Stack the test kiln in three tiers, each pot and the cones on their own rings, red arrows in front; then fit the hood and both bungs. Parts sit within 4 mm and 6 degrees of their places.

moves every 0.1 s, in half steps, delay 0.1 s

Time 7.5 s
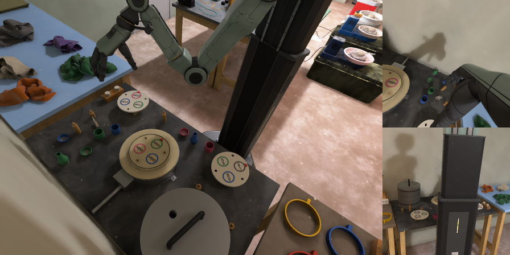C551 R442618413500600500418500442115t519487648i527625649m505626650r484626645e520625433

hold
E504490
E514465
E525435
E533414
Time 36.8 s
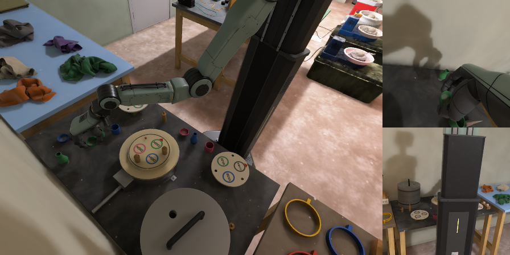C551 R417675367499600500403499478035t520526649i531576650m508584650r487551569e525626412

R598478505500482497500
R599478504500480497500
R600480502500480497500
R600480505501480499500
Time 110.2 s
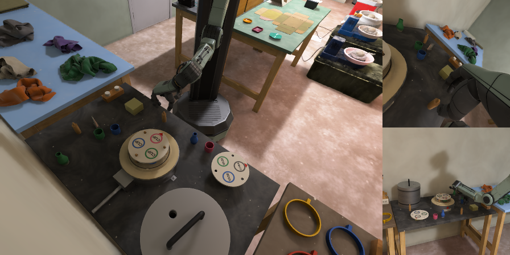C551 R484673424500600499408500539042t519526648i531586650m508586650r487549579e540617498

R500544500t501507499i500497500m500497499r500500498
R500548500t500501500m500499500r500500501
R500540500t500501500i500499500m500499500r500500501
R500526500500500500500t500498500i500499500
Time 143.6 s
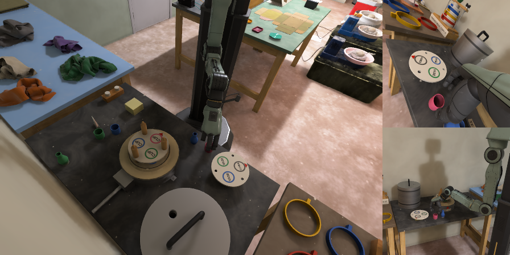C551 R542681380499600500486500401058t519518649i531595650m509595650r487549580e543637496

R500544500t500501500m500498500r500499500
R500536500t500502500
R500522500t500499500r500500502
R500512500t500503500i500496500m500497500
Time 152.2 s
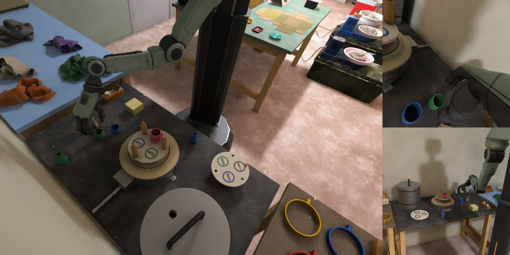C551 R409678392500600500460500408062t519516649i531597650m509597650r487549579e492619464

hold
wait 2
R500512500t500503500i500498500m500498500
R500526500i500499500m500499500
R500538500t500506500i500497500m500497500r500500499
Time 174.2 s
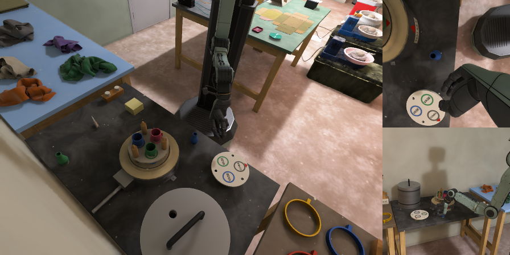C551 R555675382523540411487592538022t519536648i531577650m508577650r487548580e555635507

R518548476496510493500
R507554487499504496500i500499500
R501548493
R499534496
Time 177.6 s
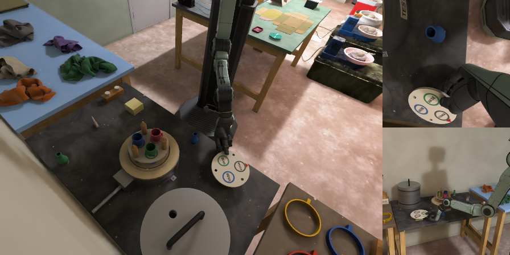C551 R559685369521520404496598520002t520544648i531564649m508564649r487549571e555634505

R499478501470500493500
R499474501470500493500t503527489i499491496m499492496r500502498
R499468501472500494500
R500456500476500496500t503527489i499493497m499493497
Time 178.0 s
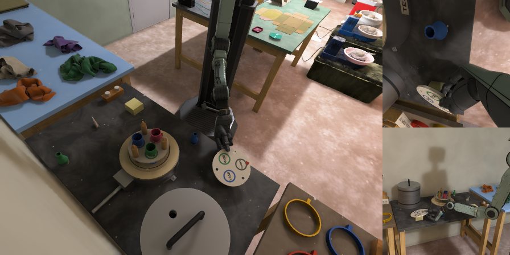C551 R559679369521498402501600498002t520542649i530563649m508563648r487551568e555636512

R503432503489496497500
R504408504499490499500
R507396504503480500500
R511400506507474499500
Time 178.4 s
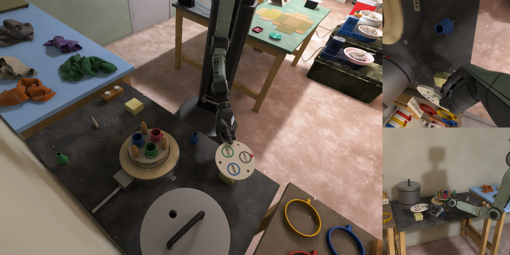C551 R560663370526492404502600493002t520542649i530563649m508563648r487552567e554636513

R514406506507468499500
R514416506507466499500
R514426508508466497500
R514430508508464500500
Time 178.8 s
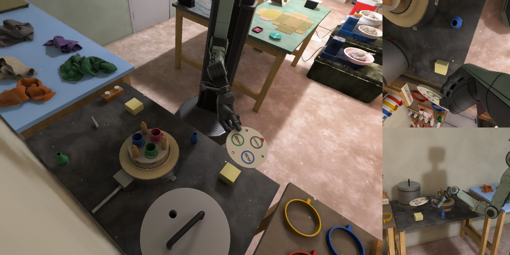C551 R564644372548499412504600501002t520542649i530563649m508563648r487552567e551634505

R514432508508464500500t502528489
R514436506508466497500
R511448506507472499500
R509462506504478499500
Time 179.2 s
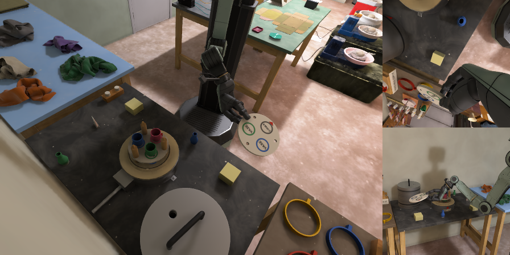C551 R568630374568505427503600509002t520542649i531563649m508563648r487552567e547630492

R506482503504484499500
R504500501501490499500
hold
hold
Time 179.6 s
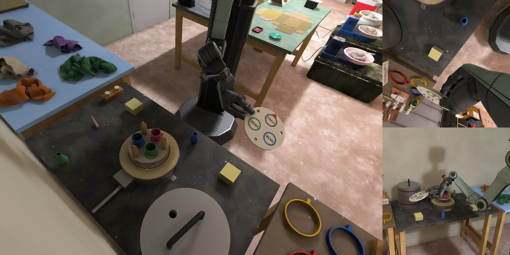C551 R569627375575506434502599512002t520542649i531563649m508564648r487552567e546628489

hold
hold
B502500495
B506500486
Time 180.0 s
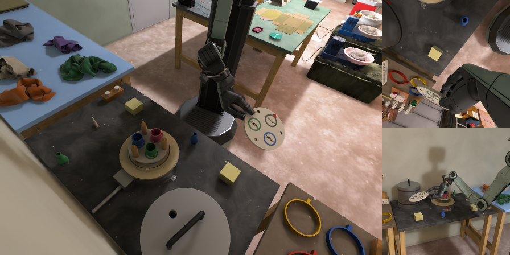C551 R568627375575506434502599512002t520542649i531563649m508564648r487552567e546628488

B510500475
R496500499i498493498m500493498 B514500466
B517499458
R497498500 B519499452
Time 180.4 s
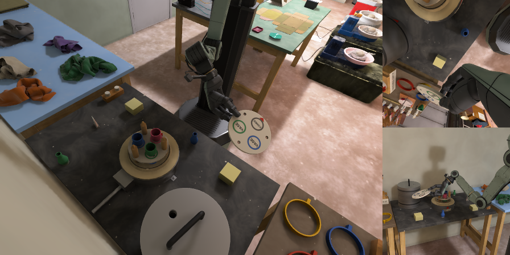C551 R548628370568507427503599512003t520542649i530564649m509564649r487552567e537628485

R497498500 B522499447
B524499443
B525499439
R497498501 B525498437
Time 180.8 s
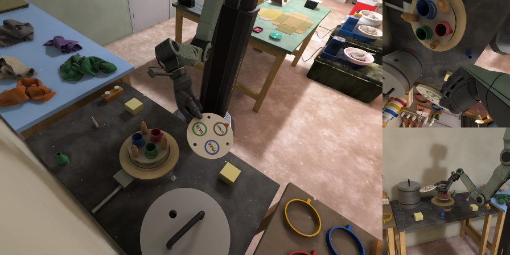C551 R511628366554507416505599511003t520542649i530564649m509564649r487552567e521628482

B525498438
Rt502528488 B524499442
B522499447
R504498501 B520499449
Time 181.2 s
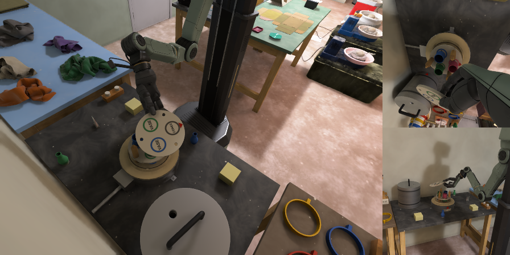C551 R473627370538506408507599510002t520542649i530564649m509564649r487552567e504628481

B518499455
B515499464
R502498500 B511499474
B507499483
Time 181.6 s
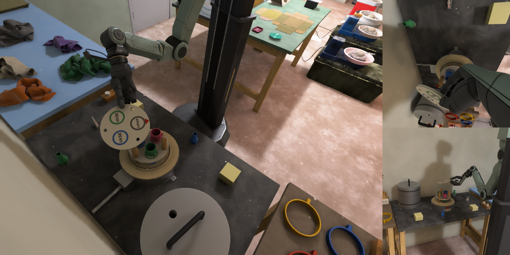C551 R450628376527506404509599509002t520543649i530564649m509564649r487552567e494628483

R506498499 B503500492
hold
R502496500
hold
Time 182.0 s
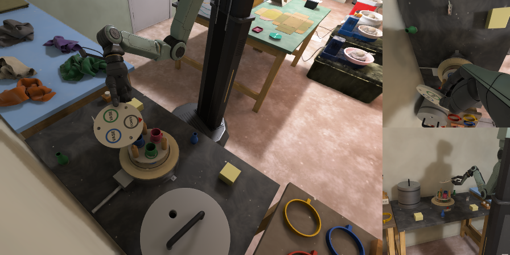C551 R448627376525506403508599509002t520543649i530564649m509564649r487552567e493628483

hold
hold
hold
E501500
E513500
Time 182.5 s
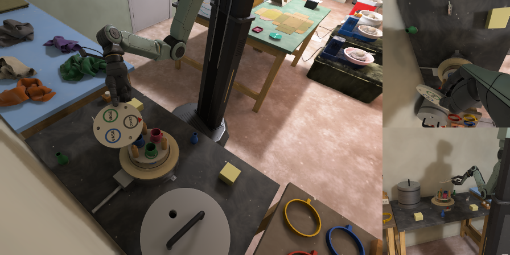C551 R448627376525506403508599509002t520543649i530564649m509564649r487552567e493628483

E540500
E574500
E604500
Ri499494497 E622500
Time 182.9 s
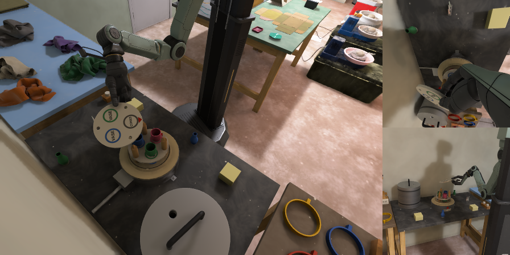C551 R448627376525506403508599509002t520543649i530564649m509564649r487552567e493628483

E624500
E611500
E583500
E548500
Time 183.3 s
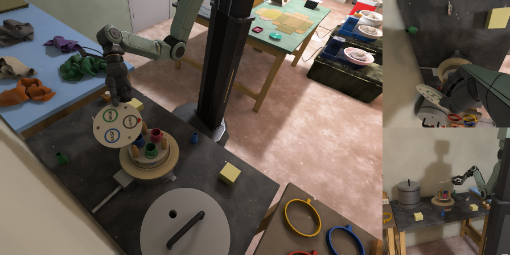C551 R448627376525506403508599509002t520543648i530564649m509564649r487552567e493628483

hold
hold
hold
Rt502529487i499494498
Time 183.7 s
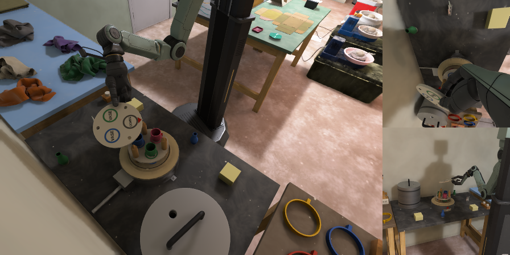C551 R448627376525506403508599509002t520543648i530564649m509564649r487552567e493628483

hold
Rt502528488
R501494502
R501482502497498499500
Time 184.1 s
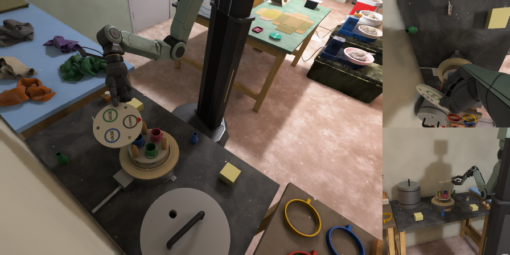C551 R448627376525506403509599509002t520543648i531565649m509564649r487552567e493628483

R503472501495494499500
R506474499492488498500
R511482498487480498500
R514498496484474496500
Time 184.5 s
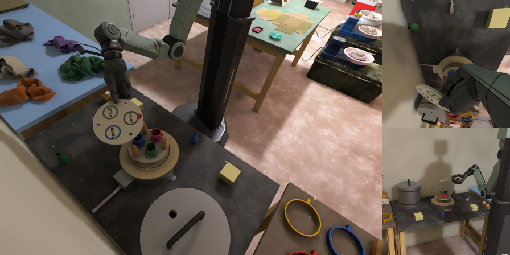C551 R449622376532503405509599506002t520543648i531564649m509564649r487552567e490626482

R515512498482472494500
R515518498482472494500
R514522496484472496500
R514526496484470496500
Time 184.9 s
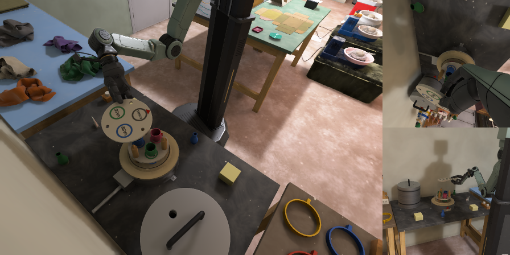C551 R453625376551490415512599496002t520543648i531565649m509564649r487552567e486625481

R515532498484472496500
R515538498484472496500
R515544498484474496500
R514548496486478497500
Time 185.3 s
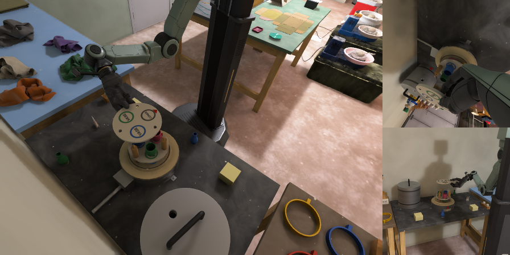C551 R458633376569479430517598487002t520543648i531565649m509564649r487552567e481621477

R511550498492484498500
R506538499495492499500
R503526501
hold
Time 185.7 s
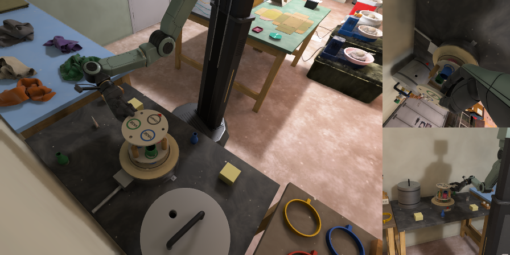C551 R460642375575474439520596483002t520543648i531565649m509564649r487552567e479618474

hold
R500498500
hold
hold
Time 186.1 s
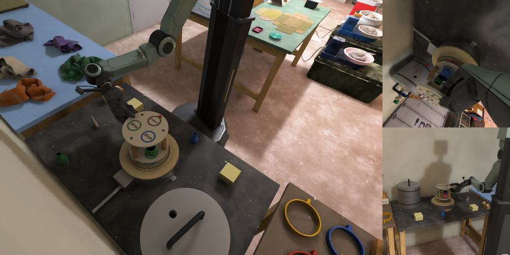C551 R460643376575474439519597483002t520543648i531565649m509564649r487552567e479619474

Rt502529488i499495499
hold
hold
R500502500500498500500
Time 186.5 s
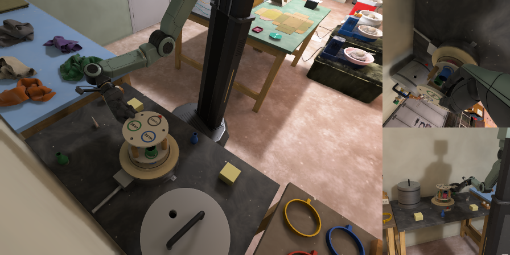C551 R460643376575474439519597483002t520543648i531565650m509565649r487552567e479619474

R500510500501496502500
R499514503
R499516503499498503500
R501514502
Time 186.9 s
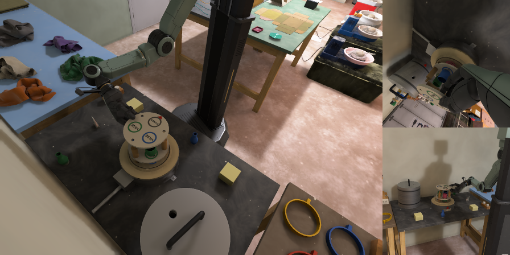C551 R459646376576476440518597485002t520544648i531565650m509565649r487552567e478617473

R503512501
R500508500
R500502500
hold
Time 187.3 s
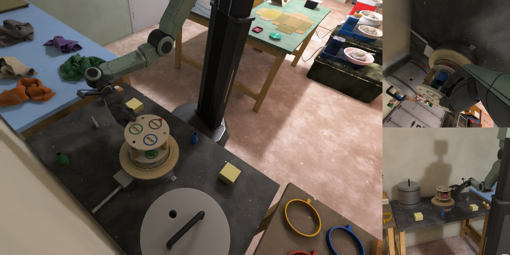C551 R460649376577477440517597485002t520544648i531565650m509565649r487552567e478617473

hold
hold
R500498500
hold
hold
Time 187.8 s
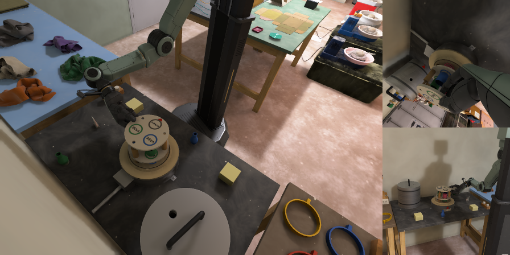C551 R460649376577477440517597485002t520544648i531565650m509565649r487552567e478617473

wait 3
R501504502500502500500
R501508502500504500500
R501514502
R501516502
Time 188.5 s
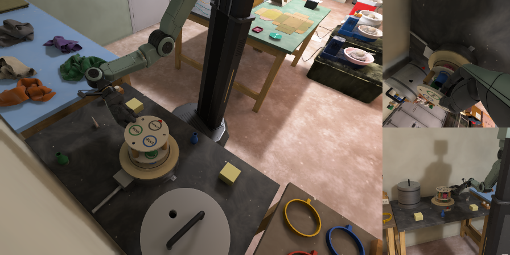C551 R460651376576478439516598485002t520544648i531565650m509565649r487552567e478618474

R500514500
R500512500
R501510502
R501508502500500500500t500522492i499496499m499494498
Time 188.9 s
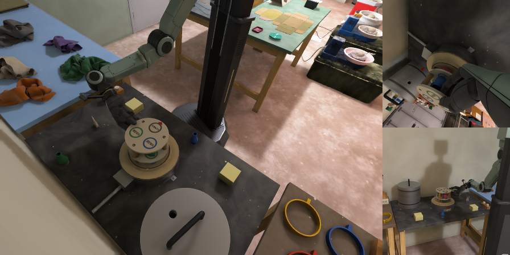C551 R460654376576478439516598485002t520544648i531565650m509565649r487552567e478617473

R500504500t500508498i500499500m500498500
R500502500500500500500t500499500i500501500m500501500
R500500500501500502500
R501498502505500504500t500500499i500501500m500501500
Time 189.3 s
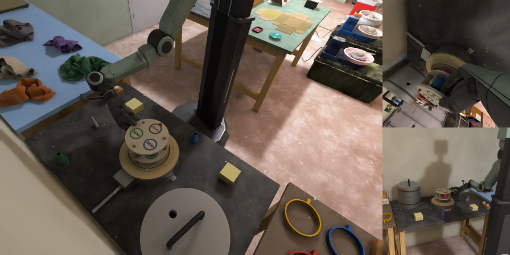C551 R459655376576479439515598485006t520541649i531566650m509566650r487552567e478617473

R501496502511500510500i500501500m500501500
R501494502514500515500t500498500i500503500m500503500
R500494500515500517500t500495500i500507500m500508500r500499503
R498494501515500517500t499497500i500507499m499508499r500499506
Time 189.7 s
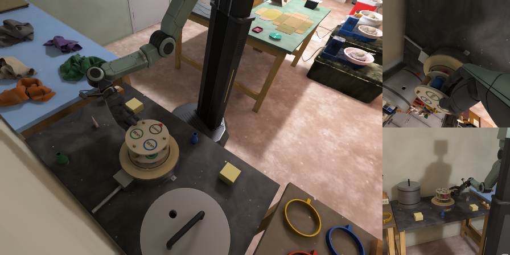C551 R459655376577493437505600495012t520539649i531571650m509571650r487551568e480619474

R489494509513500513500i499505500m499505500r500499506
R479496520508500509500i500501500m500501500r500499507
R469494526507500507500t500501500m500499500r500499506
R467492527506500506500m500498500r500499505
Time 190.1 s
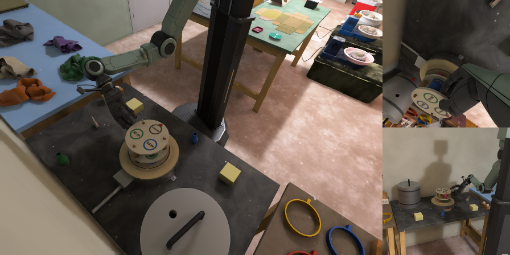C551 R455654380577505437496600503018t519538648i531575650m508575649r487549577e480619474

R476484522i500499500
R485480514501498502500r500499501
R493486504
R500494500500500500500
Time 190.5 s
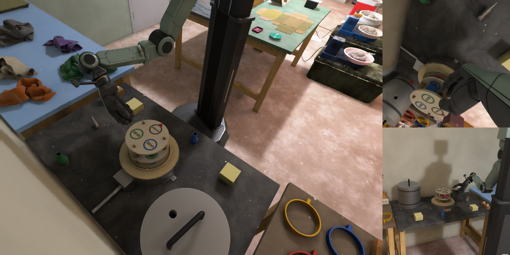C551 R451651383578507437494600505016t520539648i531574650m508573649r487548580e478618475

R500500500
hold
R500496500t500497500i500503500m500503500
R499484498t500494500i500506500m500506500
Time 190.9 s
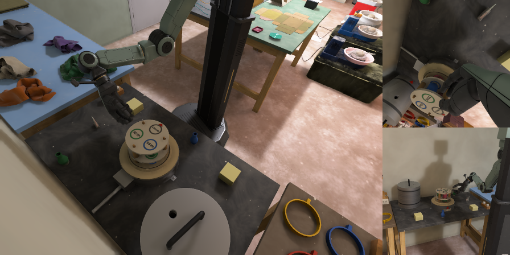C551 R451650383577507437495600505017t520538648i531574650m508574649r487548580e478618475

R495470499500496504500t500491500i500508500m500509500
R483464499500490512500t500494500
R473468498500486519500
R463480497498484524500t500499500
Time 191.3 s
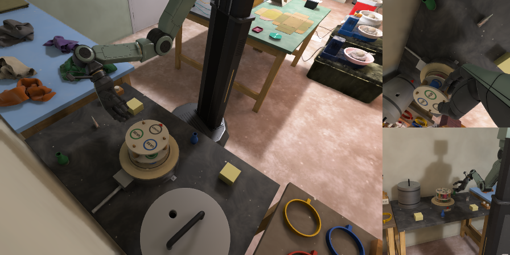C551 R448644383580514442486599504033t519530648i531582650m508583649r487548580e475615472

R460494496498480527500
R460502496499480529500
R461506498499480529500
R461508498499480529500
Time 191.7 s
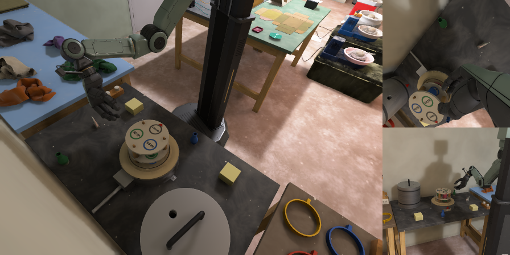C551 R439645383584531455465594499034t519530648i531582650m508583649r487548580e469609467

R462510500500482531500
R463510501500482531500
R464508503499482529500
R465508505501482528500
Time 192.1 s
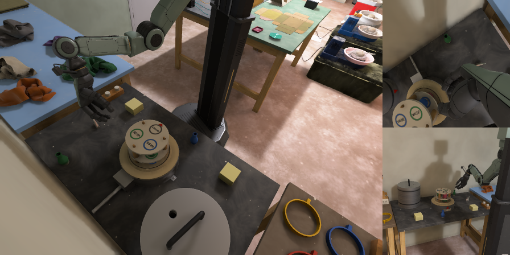C551 R430647384581549467446583491034t519530648i531582650m508583649r487548580e467605464

R466510506501480528500
R467510508499480529500
R469508510497482530500
R472508512499482529500
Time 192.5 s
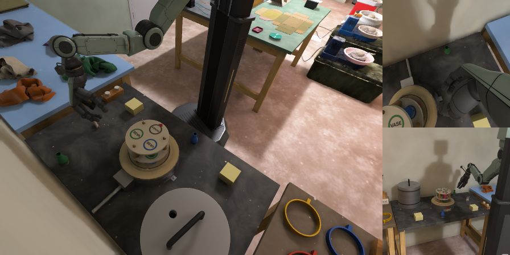C551 R422650386572566478431569481034t519530648i531582650m508583649r487548580e467605464

R473510514500480531500
R474512516500480531500
R475512517501480528500
R475510520499480529500
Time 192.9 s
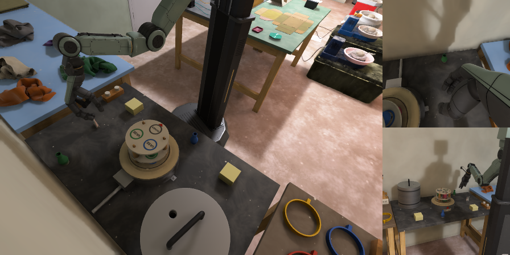C551 R416653390558581489421552469034t519530648i531582650m508583649r487548580e470608465

R476510522499480529500
R477510523499482529500
R478512525498482527500
R479514527498480527500
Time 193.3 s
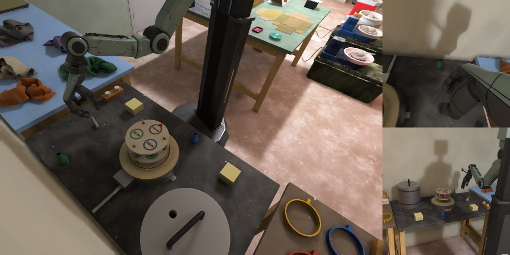C551 R409656396540592495417534456034t519530648i531582650m508583649r487548580e474613470

R480514529499480529500
R481516530501480528500
R481520530501480528500
R481530530499480529500
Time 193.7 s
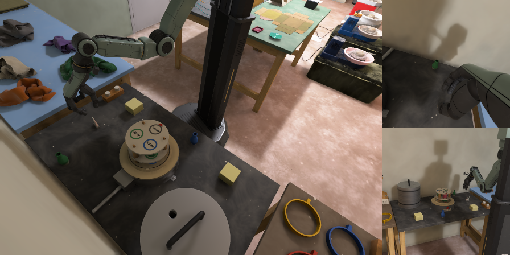C551 R404660403519598500419516443034t519530648i531582650m508583649r487548580e480620476

R483540529498482527500
R486552527497486523500
R489556521499488517500
R495550510501494509500
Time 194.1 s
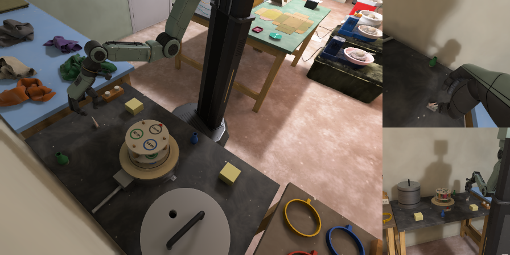C551 R400671408502600500425501433034t519530648i531582650m508583649r487548580e486625483

R498536504500498504500
R500516500
hold
R500500500
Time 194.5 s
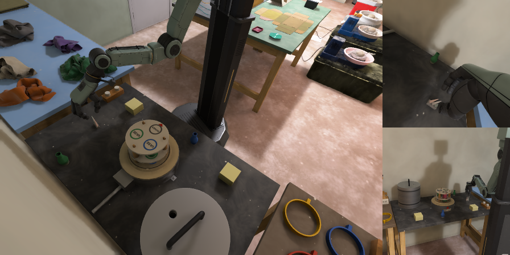C551 R399676409500600500426500433034t519530648i531582650m508583649r487548580e487626484

hold
R500500500
hold
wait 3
R500514500t500503500i500498500m500497500
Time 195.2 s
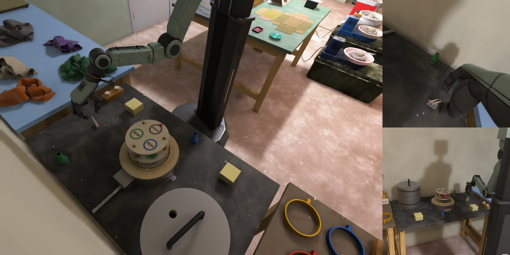C551 R399676409500600500426500433034t519530648i531582650m508583649r487548580e487626484

R500530500i499500500m500499500
R500546500t501507499i499498500m500498500r500500497
R500558500t500501500i500498500m500498500r500500501
R500560500t500501500i500499500m500499500r500500501
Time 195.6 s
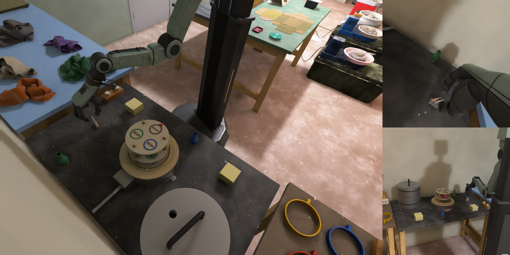C551 R399684409500600500426500433027t520535648i530581650m508581649r487548578e487626484

R500552500t500498500
R500538500t500498500
R501524502t500500501m500499500
R500512500t500503500i500496500m500496500
